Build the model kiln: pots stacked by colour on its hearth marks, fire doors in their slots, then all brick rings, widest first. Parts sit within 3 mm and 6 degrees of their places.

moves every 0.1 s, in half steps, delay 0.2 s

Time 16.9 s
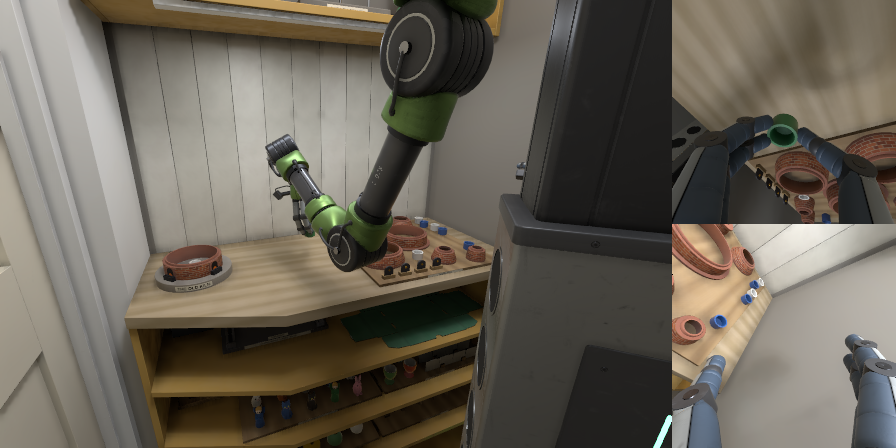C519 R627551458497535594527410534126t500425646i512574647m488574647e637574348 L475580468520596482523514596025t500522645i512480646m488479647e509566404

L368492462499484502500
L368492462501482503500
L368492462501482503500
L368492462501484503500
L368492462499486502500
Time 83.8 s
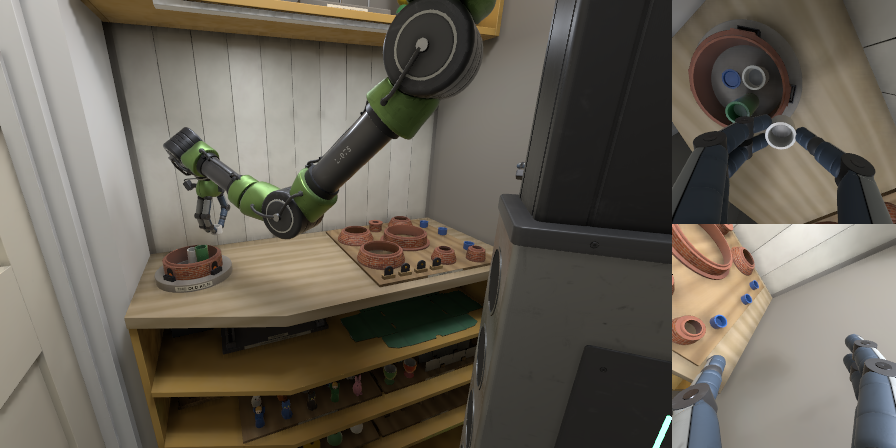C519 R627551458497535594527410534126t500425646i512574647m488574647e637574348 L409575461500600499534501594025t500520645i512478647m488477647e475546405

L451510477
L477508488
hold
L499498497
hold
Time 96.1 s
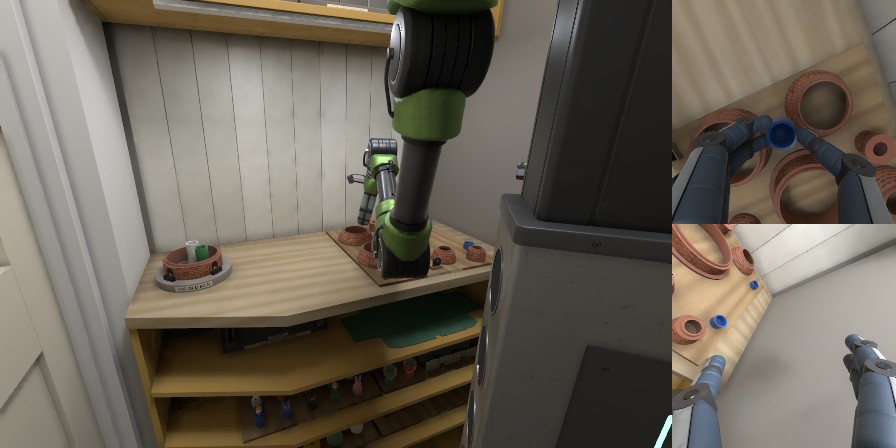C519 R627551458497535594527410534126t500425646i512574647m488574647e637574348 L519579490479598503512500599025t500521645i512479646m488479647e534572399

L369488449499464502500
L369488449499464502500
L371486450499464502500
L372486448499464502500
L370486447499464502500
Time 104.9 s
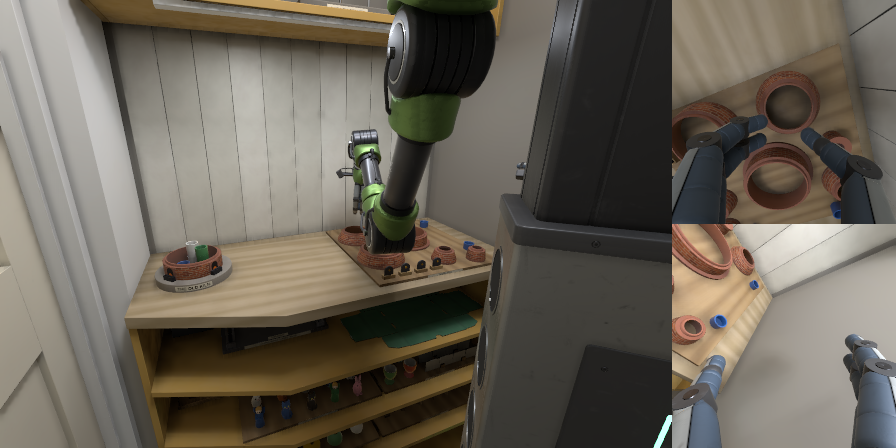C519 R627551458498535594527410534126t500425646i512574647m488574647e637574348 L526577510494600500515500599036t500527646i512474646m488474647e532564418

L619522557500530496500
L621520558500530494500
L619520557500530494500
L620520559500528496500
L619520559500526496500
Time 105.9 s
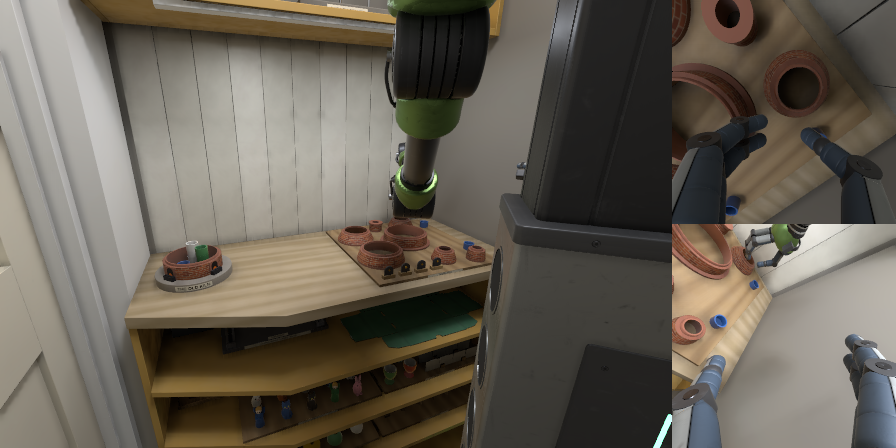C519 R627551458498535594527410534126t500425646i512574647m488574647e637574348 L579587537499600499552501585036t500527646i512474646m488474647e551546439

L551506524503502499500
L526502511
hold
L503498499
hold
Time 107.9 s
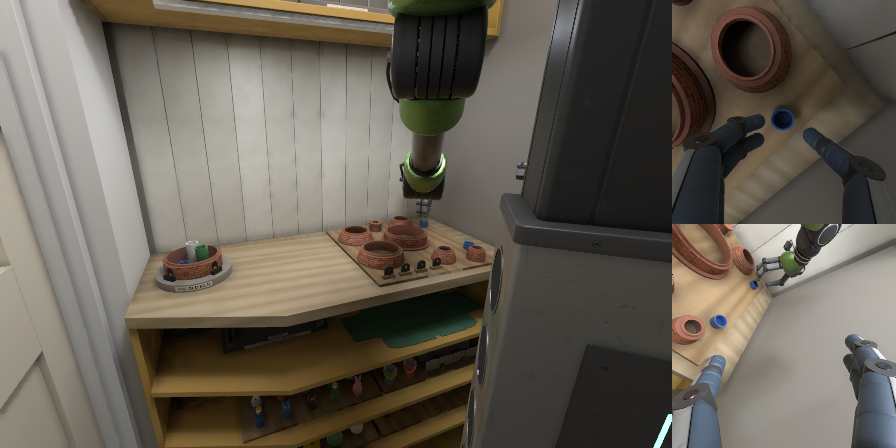C519 R627551458497535594527410534126t500425646i512574647m488574647e637574348 L589589542500600500554500584042t500530646i512471646m488471647e556539444

L499542497
L501532498500500500500
L499524497
L501512498
hold
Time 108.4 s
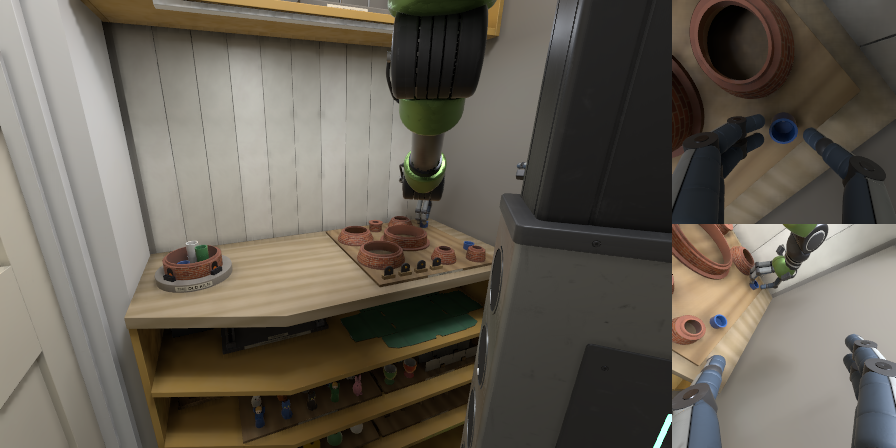C519 R627551458497535594527410534126t500425646i512574647m488574647e637574348 L589598542500600500554500584042t500530646i512471646m488471647e556539444

hold
hold
Lt500495500i500504500m500505500
Lt500492500i500507500m500507500
Lt500496499i500503500m500503499
Lt500497500i500502500m500503500
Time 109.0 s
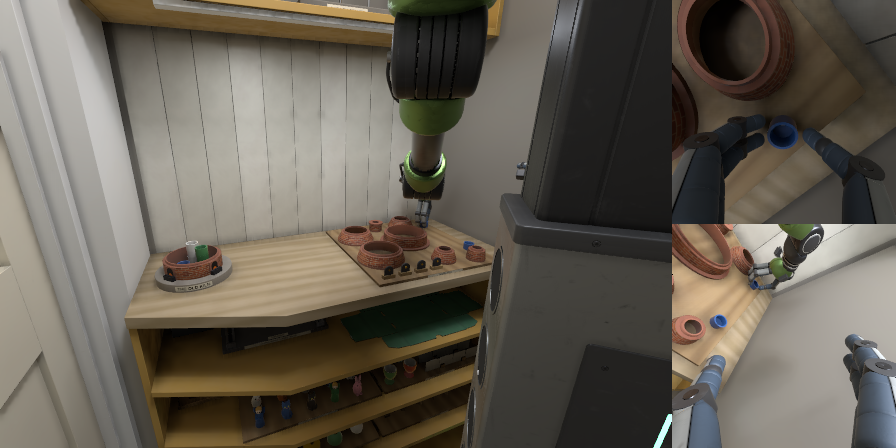C519 R627551458497535594527410534126t500425646i512574647m488574647e637574348 L589599542500600500554500584035t500526646i512474646m488474647e556539444

Lt500495500i500504500m500505500
Lt500496500m500504500
Lt500496500i500504500m500505500
Lt500498499i500500499m500502499
Lt500495498i500502499m500504498
Lt500494498i500503499m500505498
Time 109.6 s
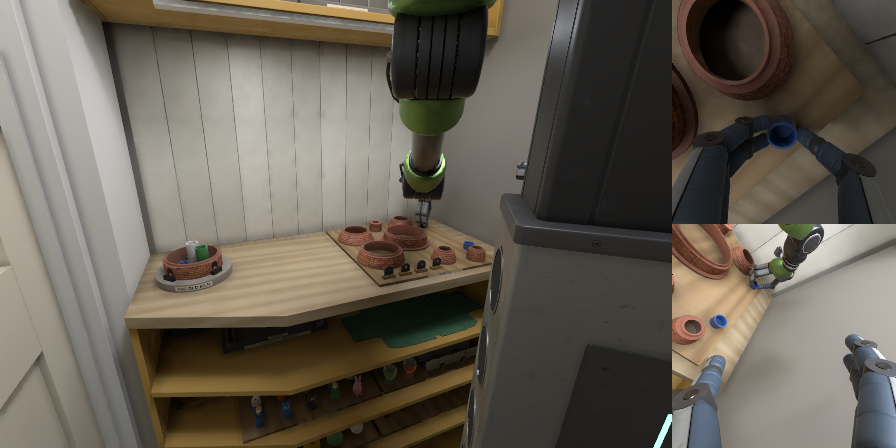C519 R627551458497535594527410534126t500425646i512574647m488574647e637574348 L589599542500600500554500584026t500522646i512479647m488478647e556539444

L499496497
L499484497
L496468494
L481442488m500506499
L462426477500498500500
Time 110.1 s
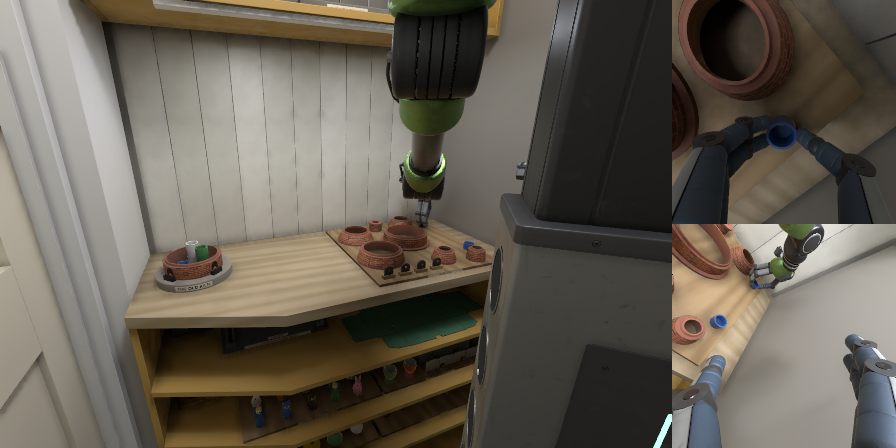C519 R627551458497535594527410534126t500425646i512574647m488574647e637574348 L589598542500600500554500584025t500521645i512479646m488478646e556540444

L429428462500496500500
L403444448500492500500i500504499
L386466437498488499500
L378478434497484501500
L376486433497478501500
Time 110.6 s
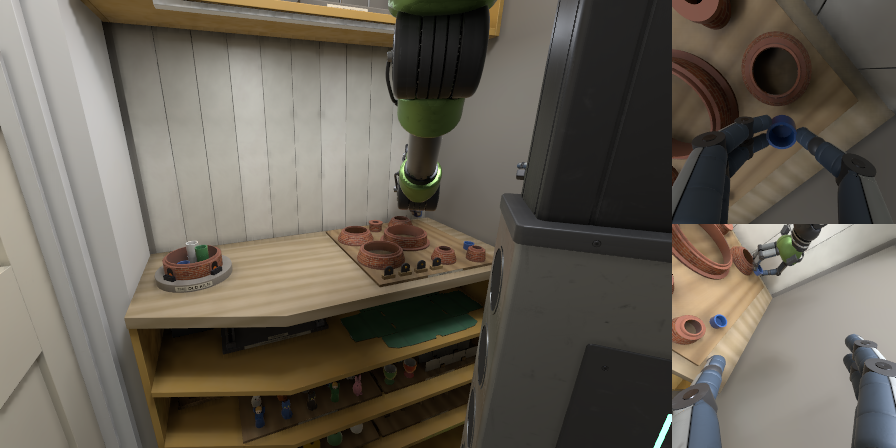C519 R627551458497535594527410534126t500425646i512574647m488574647e637574348 L576585536500600501551499586025t500521645i512479646m488478647e548549436

L376488435499474502500
L376488435499472502500
L376488435500470500500
L376488435500470500500
L376488433498470499500
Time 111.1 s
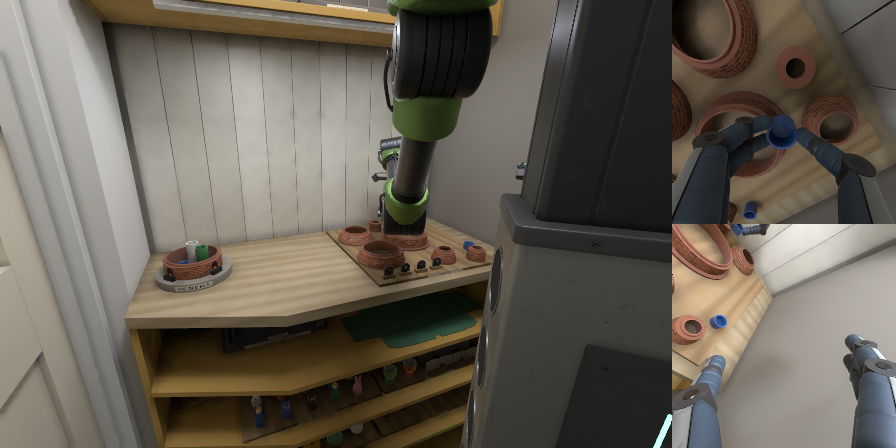C519 R627551458497535594527410534126t500425646i512574647m488574647e637574348 L549582522500600501535499594025t500521645i512479646m488478647e538560424

L378488434497470501500
L377486435499470502500
L377488435499470502500
L378486434499470502500
L378486434499470502500
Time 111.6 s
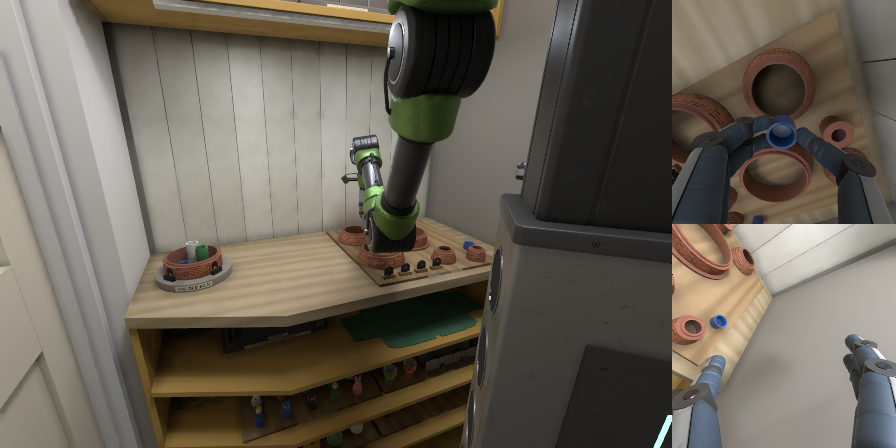C519 R627551458497535594527410534126t500425646i512574647m488574647e637574348 L522579508500600501513499599025t500521645i512479646m488478647e529565414

L378486434499470502500
L377488435499470502500
L377488435500470500500
L378488434498468499500
L378486434500468500500
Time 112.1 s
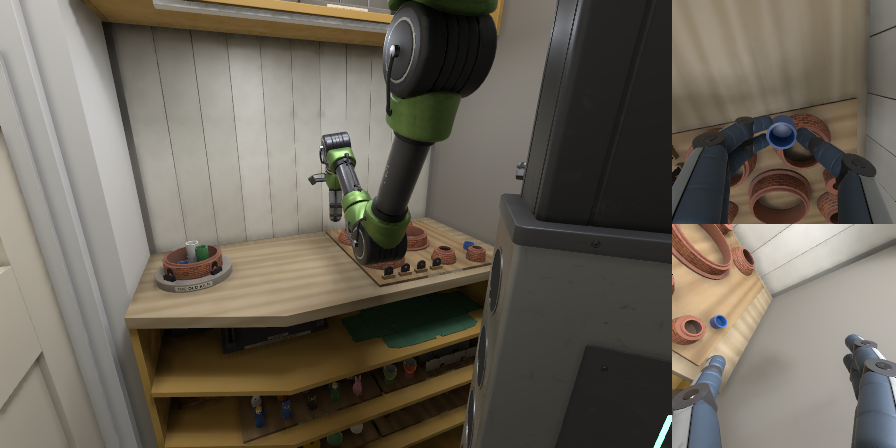C519 R627551458497535594527410534126t500425646i512574647m488574647e637574348 L495577494500600500490500600025t500521645i512479646m488478647e522567408

L378486434499470502500
L378486434499470502500
L378486434499470502500
L378486434499470502500
L377486435499470502500
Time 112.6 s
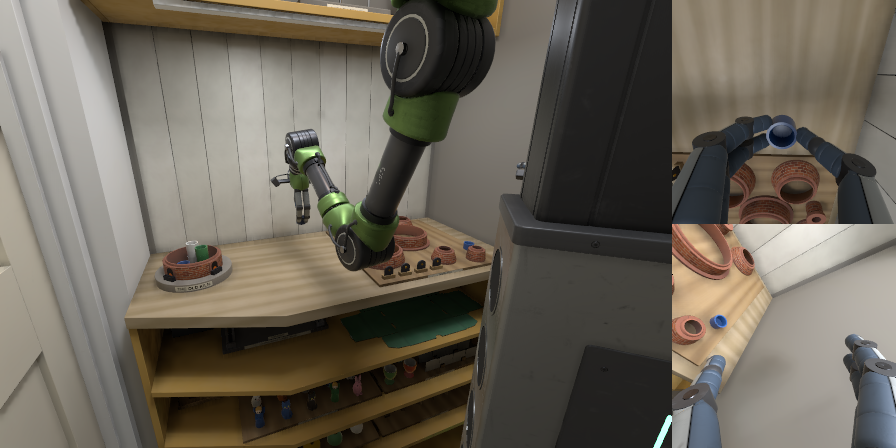C519 R627551458497535594527410534126t500425646i512574647m488574647e637574348 L468574480500600500468500595025t500521645i512479646m488478647e513567404

L377486435499470502500
L378486434500470500500
L378486434500470500500
L378486434499470502500
L378486434499472502500
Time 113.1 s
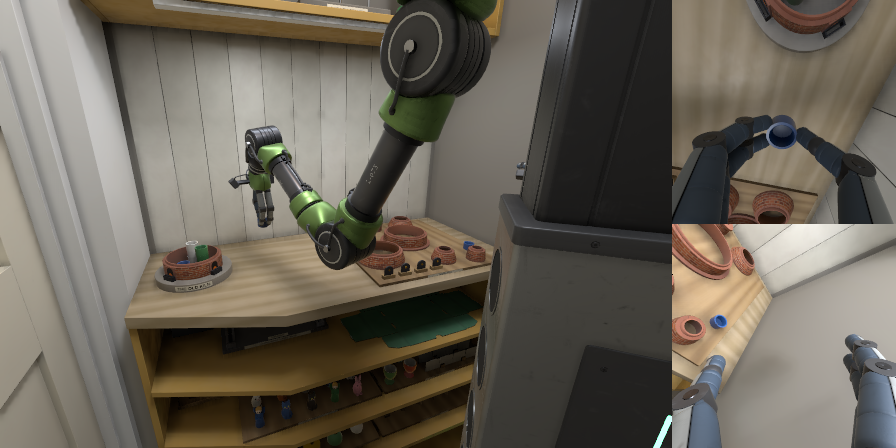C519 R627551458497535594527410534126t500425646i512574647m488574647e637574348 L441572467501600500447500585025t500521645i512479646m488478647e502564403

L378488434499474502500
L378490434499478502500
L378498434499484502500
L382510435501488503500
L400534445
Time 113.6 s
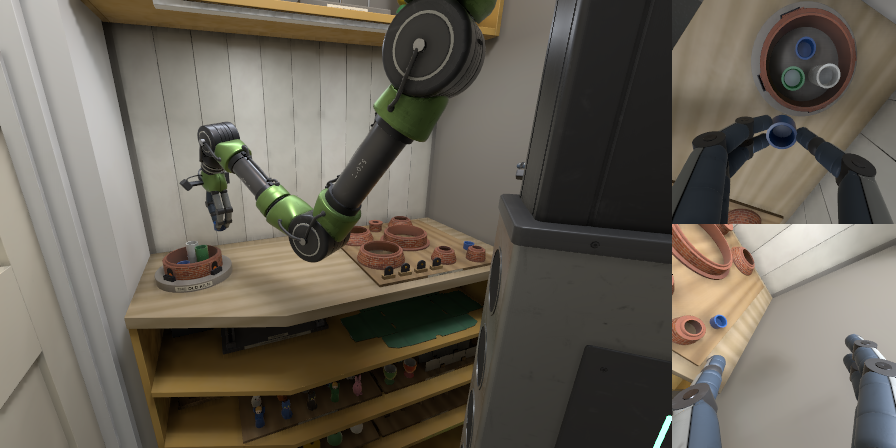C519 R627551458497535594527410534126t500425646i512574647m488574647e637574348 L414570453500600500431501573025t500521645i512479646m488478647e488557401

L425554457502496501500
L454558474
L478546486
L493526495499500502500
hold
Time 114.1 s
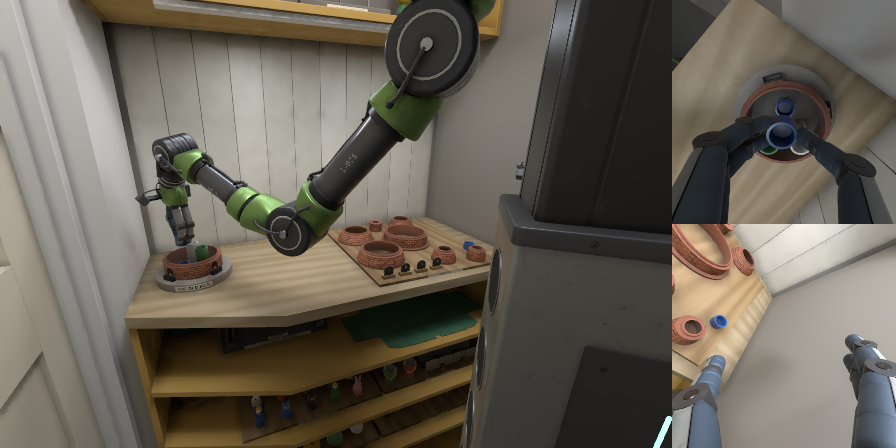C519 R627551458497535594527410534126t500425646i512574647m488574647e637574348 L396579444501600500428500570025t500521645i512479646m488478647e482554397

hold
hold
hold
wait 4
L503514499501500498500
L504530500500500496500
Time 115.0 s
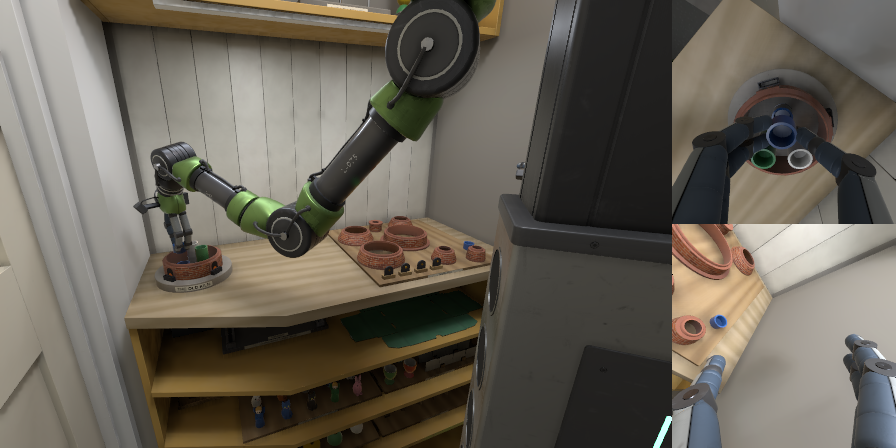C519 R627551458497535594527410534126t500425646i512574647m488574647e637574348 L395581443500600500428500570025t500521645i512479646m488478647e482554397

L504542500
L503540499
L503532499
L501522498
L501510498
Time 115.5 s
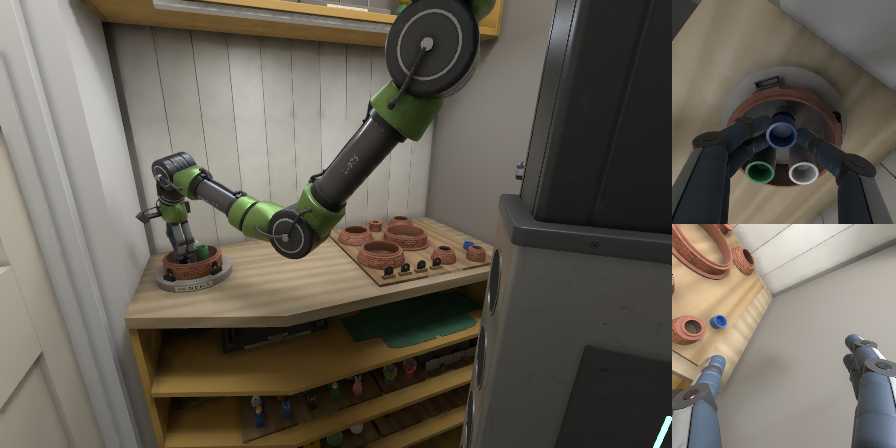C519 R627551458497535594527410534126t500425646i512574647m488574647e637574348 L396589444502600499428502570025t500521645i512479646m488478647e483555397

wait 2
Lt500496499i500502499m500505498
Lt500499500i500501500m500502500
Lt500501500i500499500m500499500
Lt500502500i500498500m500498500
Lt500503500i500496500m500496500
Lt500504500i500495500m500495500
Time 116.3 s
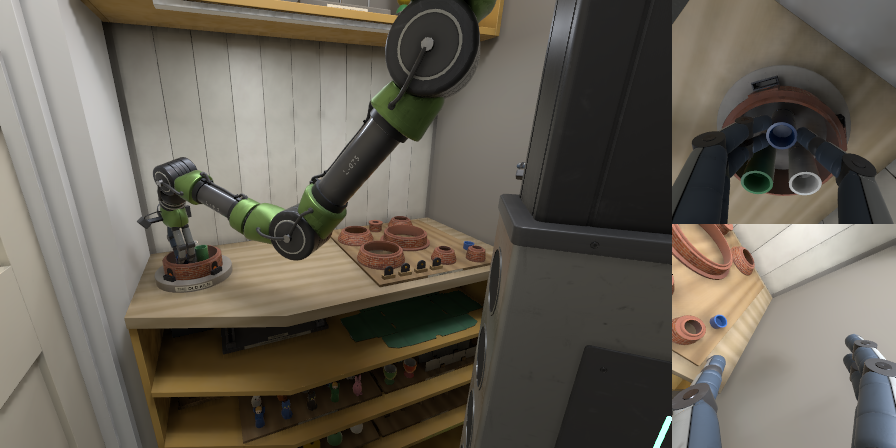C519 R627551458497535594527410534126t500425646i512574647m488574647e637574348 L396591444502600499428502570027t500522645i512478646m488477647e484556397

Lt500507500i500495500m500495500
Li500496500m500496500
hold
hold
L502494496
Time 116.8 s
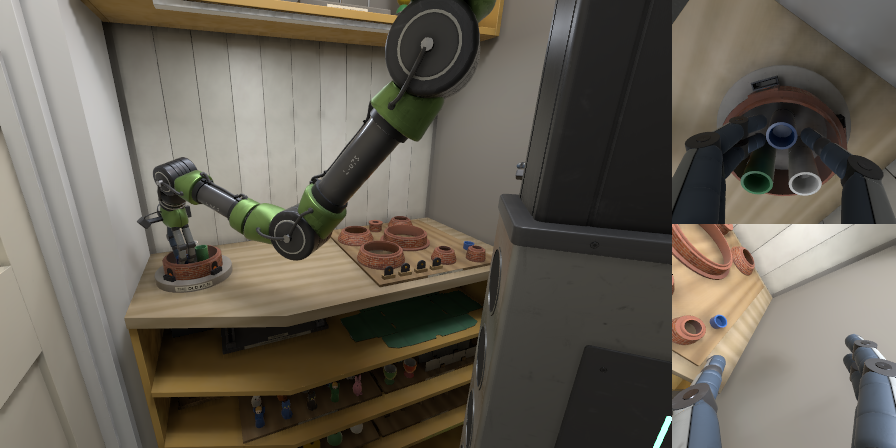C519 R627551458497535594527410534126t500425646i512574647m488574647e637574348 L396591444502600499428502570040t500529645i512472646m488472647e484556397

L502478496
L503456497
L507426499
L516404503
L537392505500502500500
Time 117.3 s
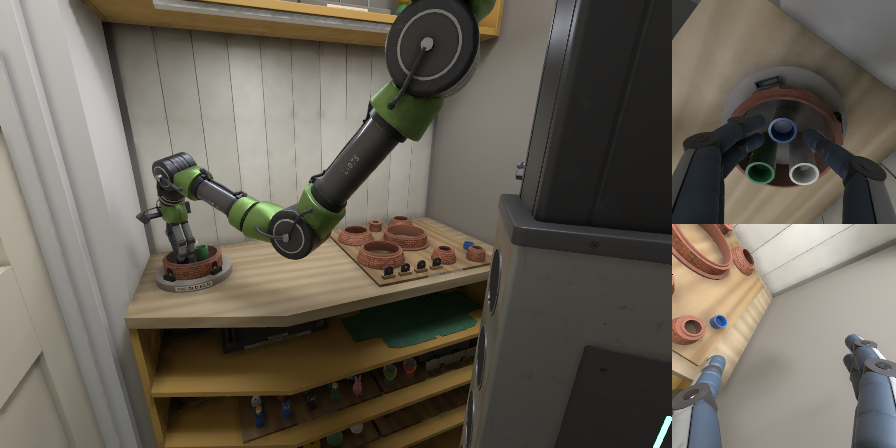C519 R627551458497535594527410534126t500425646i512574647m488574647e637574348 L396585444502600499428502570041t500530645i512472646m488471647e483555397

L561392510500504500500
L589410516500508500500
L610434518500512500500
L623460522501520498500
L631480523499526497500
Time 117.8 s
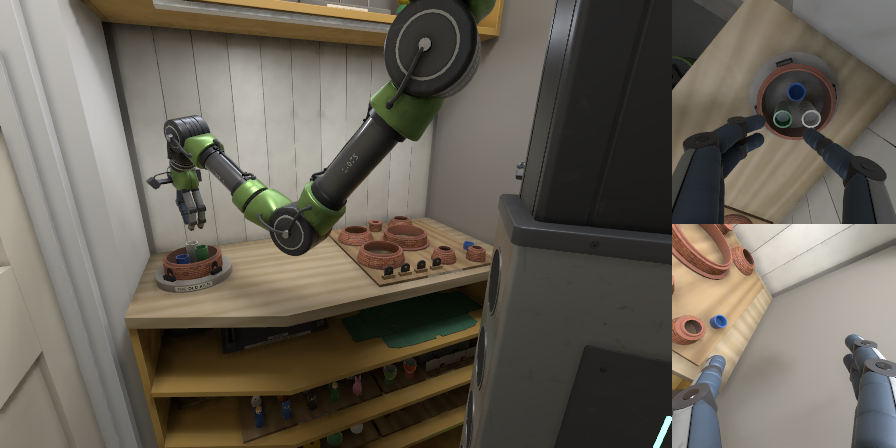C519 R627551458498535594527410534126t500425646i512574647m488574647e637574348 L410564447501600500431501573041t500530645i512472646m488471647e485556400

L633496524499530497500
L636508523498534499500
L636516523500538500500
L634518522501540498500
L633518524501542498500
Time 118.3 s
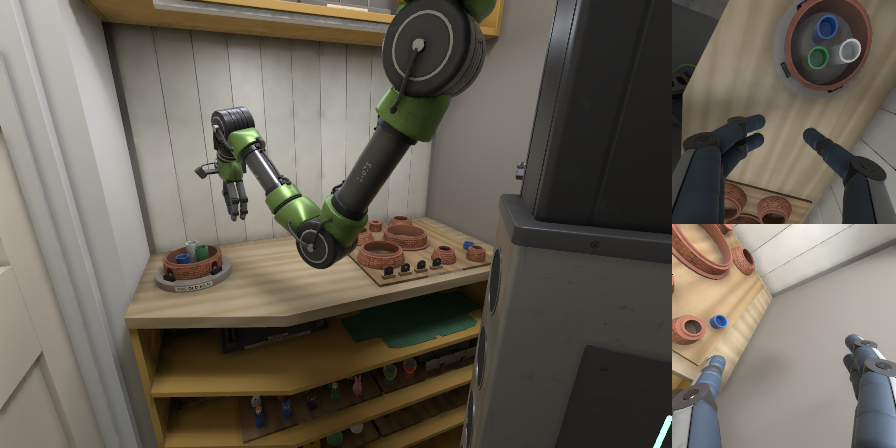C519 R627551458498535594527410534126t500425646i512574647m488574647e637574348 L439563452500600499449501586041t500530645i512472646m488471647e500564399

L633518524501542498500
L633520524501540498500
L633520524501540498500
L631518523501540498500
L631518523501540498500
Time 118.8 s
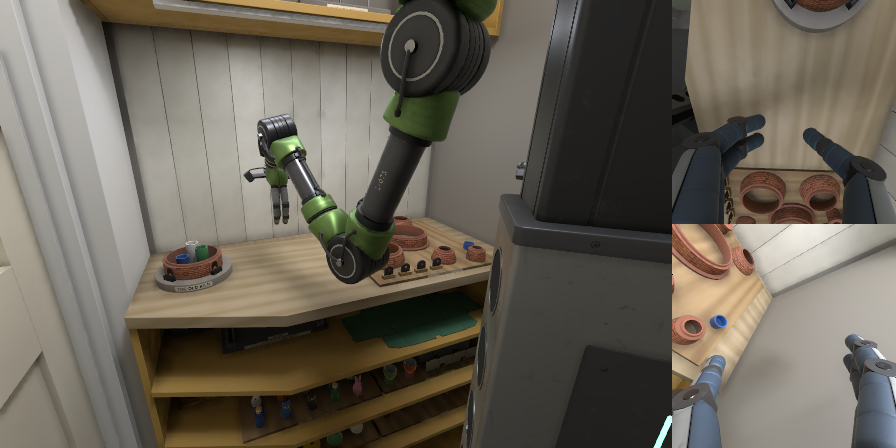C519 R627551458498535594527410534126t500425646i512574647m488574647e637574348 L467567458500600499478501597041t500530645i512472646m488471647e515570395

L631518523501540498500
L631518523500540500500
L631518523500540500500
L631518523501540498500
L632518521501540498500
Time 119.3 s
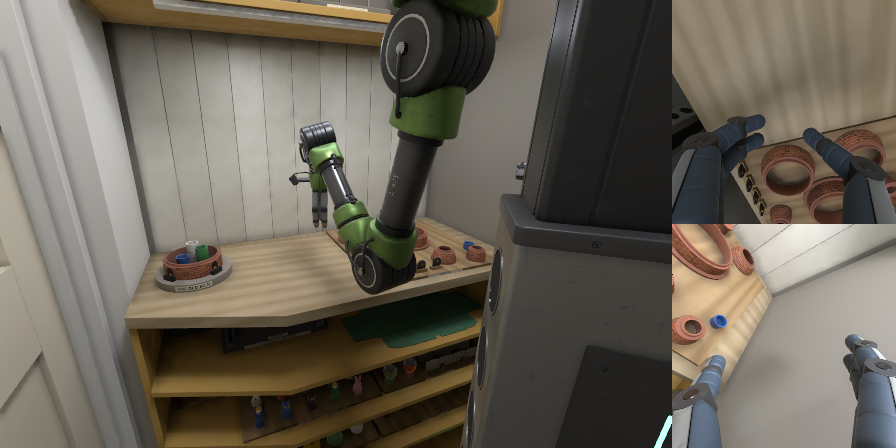C519 R627551458498535594527410534126t500425646i512574647m488574647e637574348 L496572463499600499508501600041t500530645i512472646m488471647e526573390

L632518521501540498500
L631518523501540498500
L631518523501540498500
L631518523501540498500
L633518524503540499500
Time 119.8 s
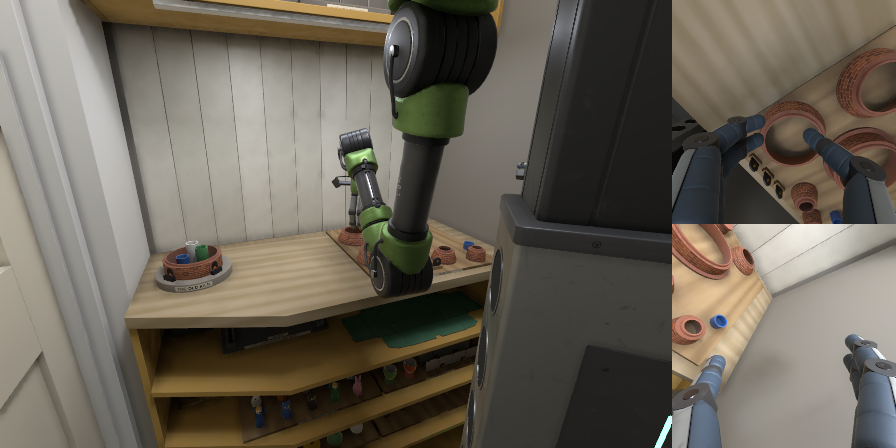C519 R627551458498535594527410534126t500425646i512574647m488574647e637574348 L525576469499600499537501593041t500530645i512472646m488471647e533574387

L631518523501540498500
L631518525501540498500
L631518525501540498500
L631518525502540496500
L633518524502540496500
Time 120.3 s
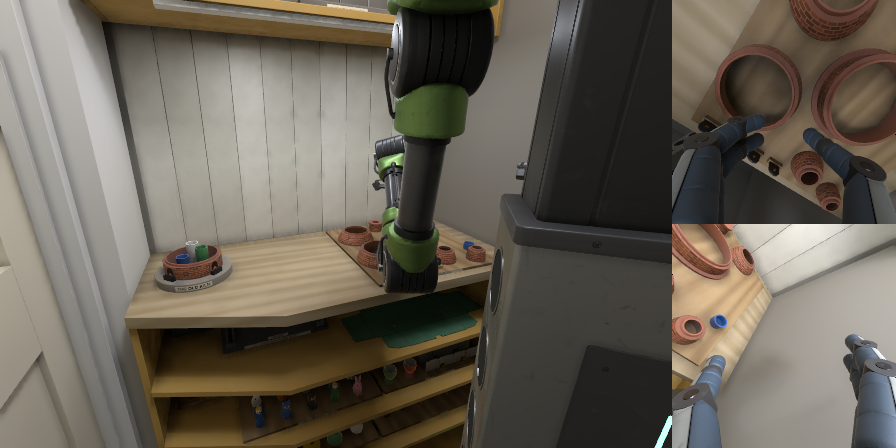C519 R627551458498535594527410534126t500425646i512574647m488574647e637574348 L553580474499600499564501577041t500530645i512472646m488471647e537574390

L631518523501538498500
L633518524501536498500
L631518525501532498500
L631518525501526498500
L629516524501520498500
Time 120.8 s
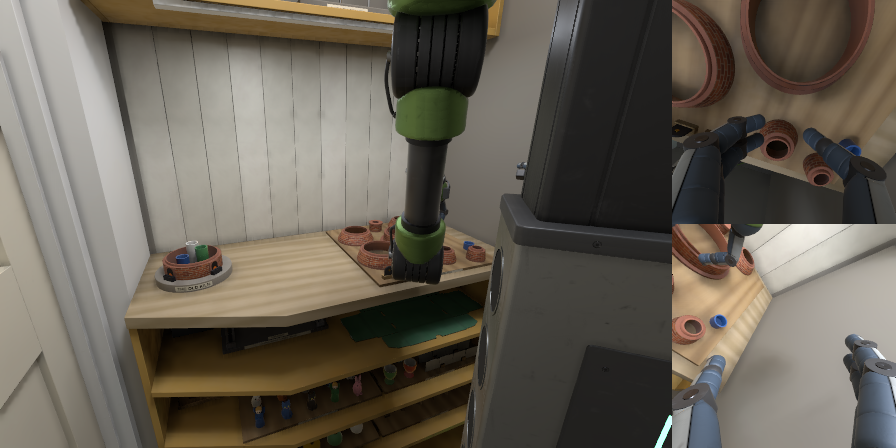C519 R627551458498535594527410534126t500425646i512574647m488574647e637574348 L585585480499600499584501555041t500530645i512472646m488471647e544571399

L619516522503514499500
L605514518503510499500
L581510514
L555506508
L529502504
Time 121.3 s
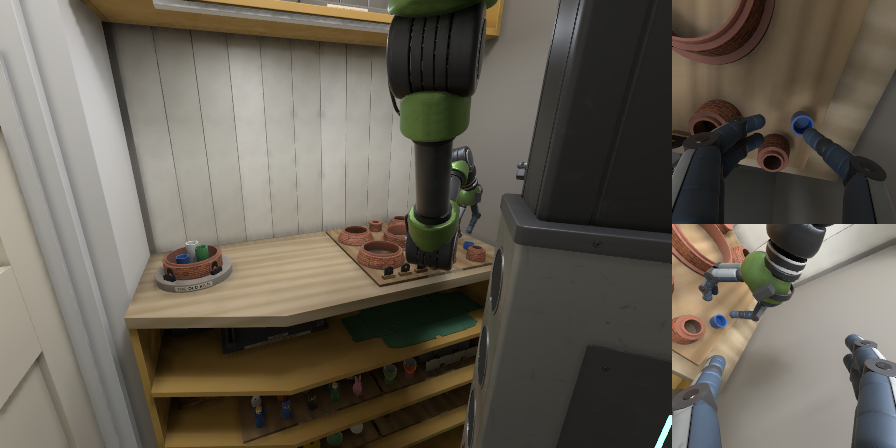C519 R627551458497535594527410534126t500425646i512574647m488574647e637574348 L607588484499600500588501547041t500530645i512472646m488471647e554567406

hold
L502498501501500498500
hold
hold
hold
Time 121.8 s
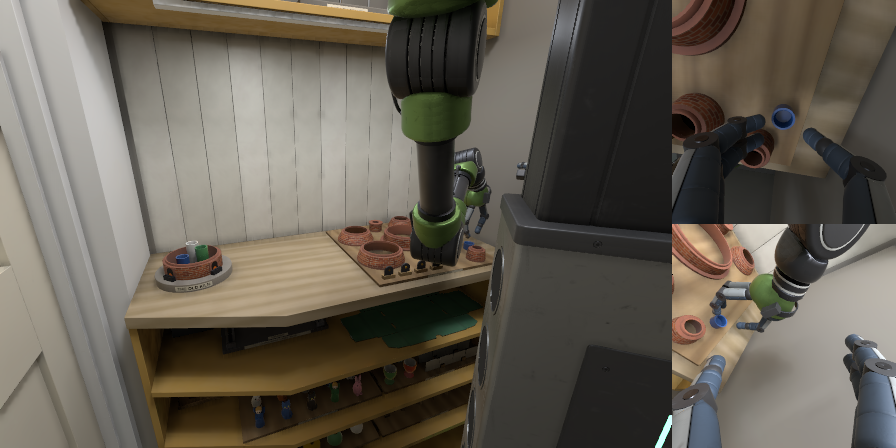C519 R627551457497535594527410534126t500425646i512574647m488574647e637574348 L611589485500600500588500547041t500530645i512472646m488471647e556566408

L499498497
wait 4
L498518499
L498536499
L498546499
L498542499
L498532499
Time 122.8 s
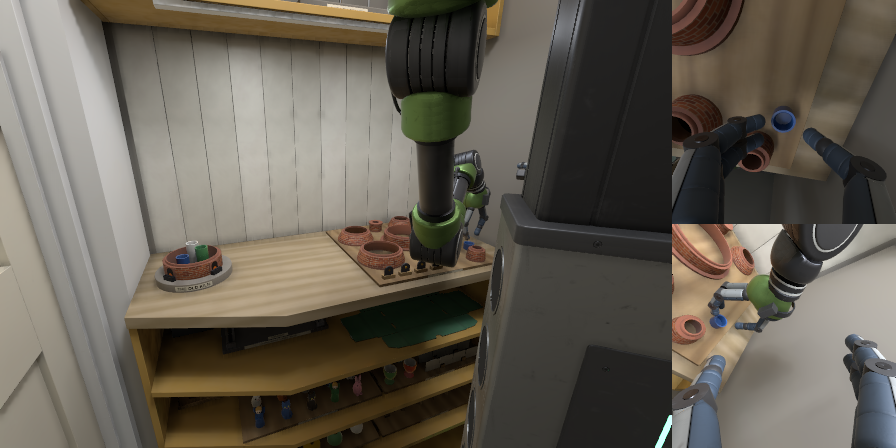C519 R627551458497535594527410534126t500425646i512574647m488574647e637574348 L611593485500600500588500547041t500530645i512472646m488471647e555567406

L499524497
L501514498
hold
hold
hold
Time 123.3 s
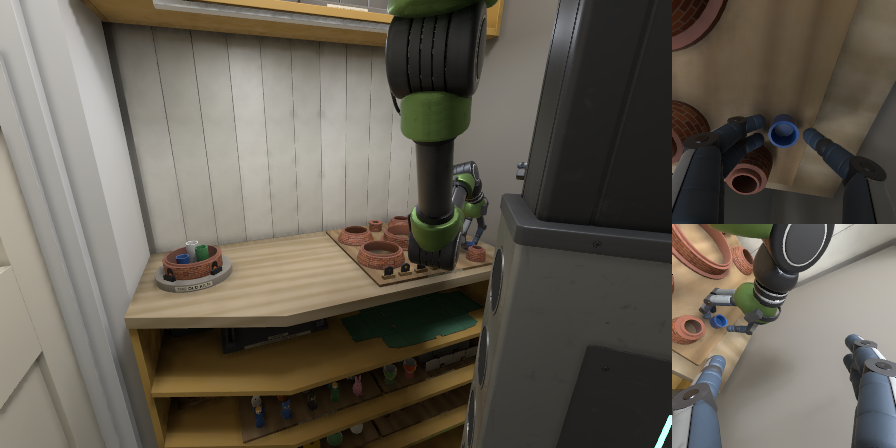C519 R627551458497535594527410534126t500425646i512574647m488574647e637574348 L611599486500600500588500547041t500530645i512472646m488471647e554568405

Lt500496500i500503500m500505500
Lt500492500i500507500m500507500
Lt500497499i500502500m500503499
Lt500498500i500502500m500503500
Lt500496500i500504500m500505500
Lt500497500m500504500
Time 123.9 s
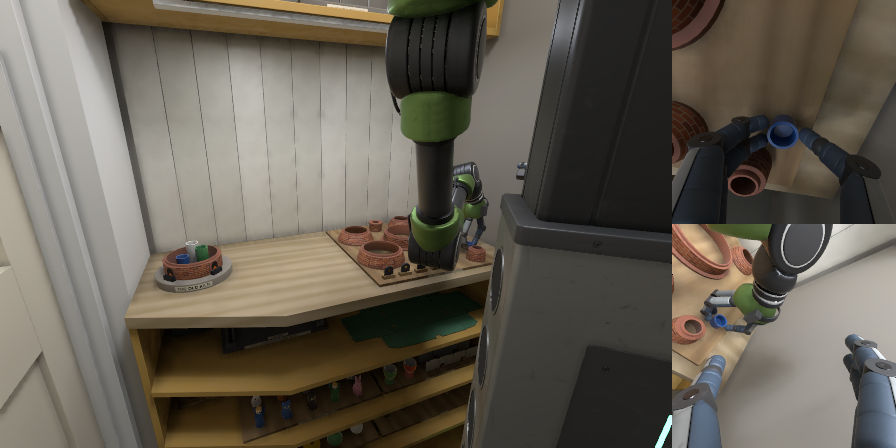C519 R627551458497535594527410534126t500425646i512574647m488574647e637574348 L611599486500600500588500547032t500525645i512476646m488476646e554568405

Lt500496500m500505500
Lt500499500i500499500m500501500
Lt500496499i500501499m500503499
Lt500493498i500504499m500505498
L499496497t500495498i500504499
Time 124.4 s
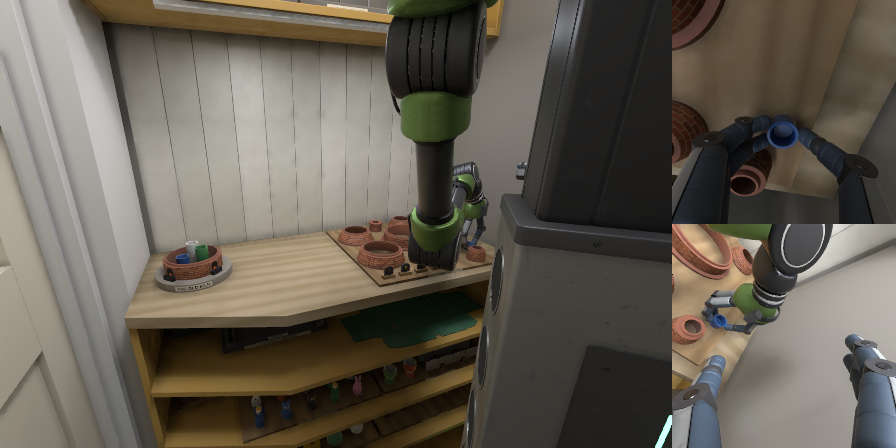C519 R627551458497535594527410534126t500425646i512574647m488574647e637574348 L611599486500600500588500547028t500523645i512478646m488478647e554568405

L499484497t500496499i500503500m500504499
L494470498
L476450494
L448440489
L415448481500496500500
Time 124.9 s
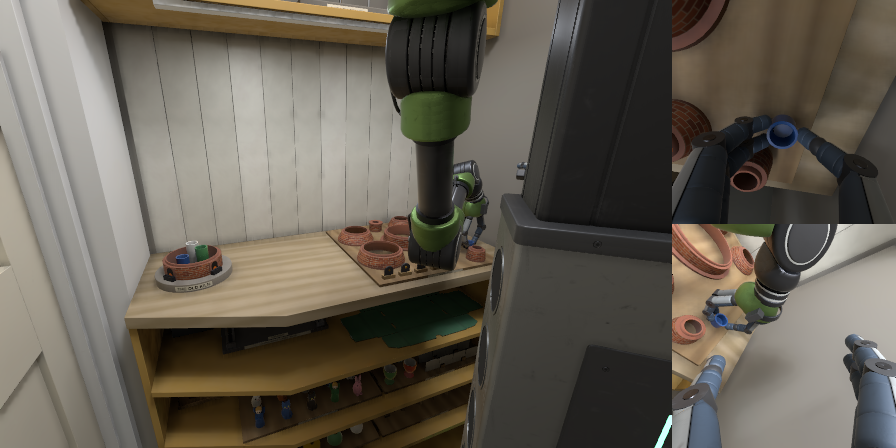C519 R627551458497535594527410534126t500425646i512574647m488574647e637574348 L610596485500600500588500547027t500522645i512478647m488479647e554567405

L388464477500492500500
L373478472500486500500t500495499i500504499m500505499
L366484472500482500500
L366486472499476502500t500494498m500506498
L366488472497472501500
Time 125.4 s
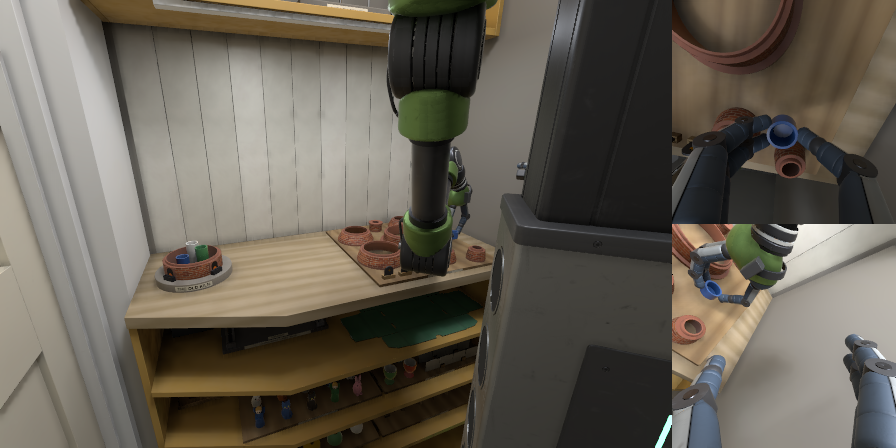C519 R627551458497535594527410534126t500425646i512574647m488574647e637574348 L589587482501600501586499552026t500522645i512478647m488479647e545571399

L367488470497468501500
L367488470499468502500
L367488470499468502500
L368488473499466502500
L366488472499466502500
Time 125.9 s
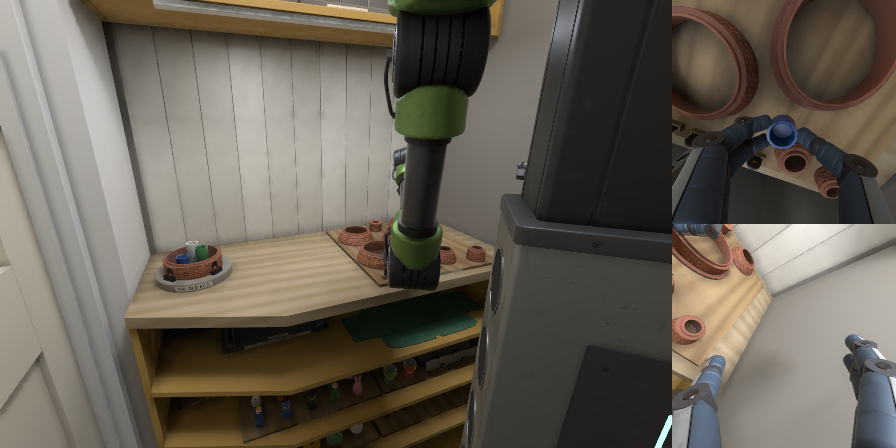C519 R627551458497535594527410534126t500425646i512574647m488574647e637574348 L557584475501600500571499570026t500522645i512478647m488479646e537574389

L366488472499466502500
L366488472501466503500
L368488473499466502500
L368488473499466502500
L366488472499466502500
